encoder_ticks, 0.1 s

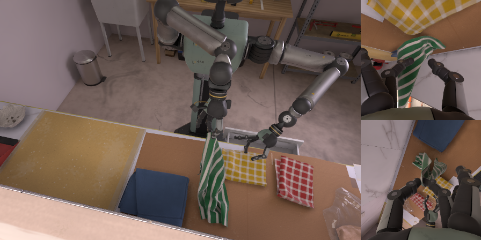R joints 141 -5 -121 78 -60 34 -39, 613 68 1275, 41 4 -91, -75 -55 -36, 0, tips 0 -8 145, 23 78 145, 0 7 149, -23 85 143. L joints 87 87 -101 126 -31 -1 -11, 515 268 1021, 52 -52 -68, 70 71 0, 30, tips 0 25 145, 23 -103 129, 0 -23 147, -23 -102 129. Torso joints 786. Base. Camera 1103 48 1979, -59 -13 -79, -22 98 1
3657,1997,676,2933,1365,2430,1604,0,0,-8,145,23,78,145,0,7,149,-23,85,143,3042,3037,893,3481,1691,2037,1927,30,0,25,145,23,-103,129,0,-23,147,-23,-102,129,786,0,0,2048

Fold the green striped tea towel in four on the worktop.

3657,1997,676,2933,1365,2430,1604,0,0,18,130,23,78,145,0,-33,121,-23,88,140,3042,3037,893,3481,1690,2037,1927,30,0,25,145,23,-103,129,0,-23,147,-23,-102,129,786,0,0,2048
